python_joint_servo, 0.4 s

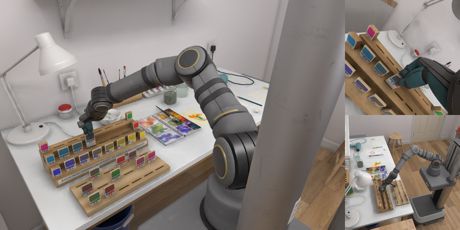R joints 28 62 53 84 -94 35 62, 637 77 112, 4 -2 -100, 100 6 4, 0, tips 13 34 105, 17 46 105, 4 45 105. Torso joints 563. Base. Camera -129 366 634, 64 -59 -49, -67 -75 2
arm.servo_j([0.489, 1.087, 0.930, 1.472, -1.644, 0.606, 1.077])
arm.gripper.move(0.000)
arm.move_thumb(0.013, 0.034, 0.105)
arm.move_index(0.017, 0.046, 0.105)
arm.move_middle(0.004, 0.045, 0.105)
torso.move(0.563)
base.move(0.000, 0.000, 0.000)

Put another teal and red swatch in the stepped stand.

arm.servo_j([0.477, 1.106, 0.906, 1.468, -1.676, 0.588, 1.107])
arm.move_thumb(0.014, 0.046, 0.100)
arm.move_index(0.017, 0.039, 0.103)
arm.move_middle(0.004, 0.040, 0.103)
base.move(0.000, 0.000, -0.001)
